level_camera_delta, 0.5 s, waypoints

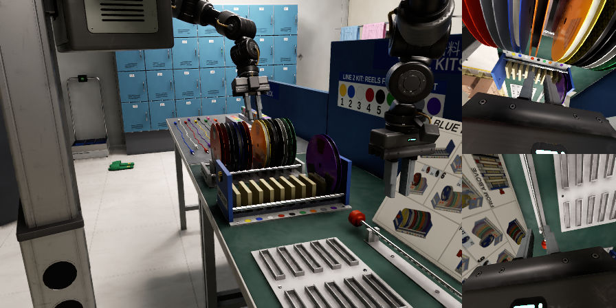R 316 271 651, 0 100 0, -97 0 -25, 22. L 69 200 1109, 12 92 -38, 97 -1 26, 20. Base. Camera 413, -1 28 96, 100 3 0

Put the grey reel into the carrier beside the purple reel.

R500500500 L402504558507501502500 B500500500
